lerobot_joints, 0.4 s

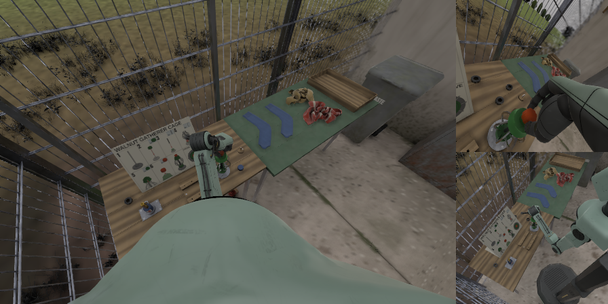R joints -7 9 117 -29 -99 39, 579 -22 222, 0 -1 -100, 73 -69 1, 12, tips 14 34 148, 25 77 150, 8 54 76, -14 52 67. Torso joints 781. Base. Camera 102 -8 929, 55 -6 -83, -10 -99 0
{"j1.pos": -7.3, "j2.pos": 9.0, "j3.pos": 117.4, "j4.pos": -28.6, "j5.pos": -99.3, "j6.pos": 38.9, "grip.pos": 11, "thumb_x.pos": 14.2, "thumb_y.pos": 34.1, "thumb_z.pos": 147.8, "index_x.pos": 25.1, "index_y.pos": 77.0, "index_z.pos": 150.4, "middle_x.pos": 8.3, "middle_y.pos": 54.1, "middle_z.pos": 75.6, "ring_x.pos": -13.6, "ring_y.pos": 51.7, "ring_z.pos": 67.3, "t1.pos": 781.0, "forward.pos": 0.0, "left.pos": 0.0, "turn_left.pos": 0.0}

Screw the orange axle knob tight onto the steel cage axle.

{"j1.pos": -7.5, "j2.pos": 9.5, "j3.pos": 117.3, "j4.pos": -29.2, "j5.pos": -101.0, "j6.pos": 39.9, "grip.pos": 12, "thumb_x.pos": 14.2, "thumb_y.pos": 32.6, "thumb_z.pos": 147.8, "index_x.pos": 24.8, "index_y.pos": 78.2, "index_z.pos": 150.5, "middle_x.pos": 8.3, "middle_y.pos": 54.2, "middle_z.pos": 75.5, "ring_x.pos": -13.5, "ring_y.pos": 50.8, "ring_z.pos": 67.8, "t1.pos": 781.1, "forward.pos": 0.0, "left.pos": 0.0, "turn_left.pos": 0.0}
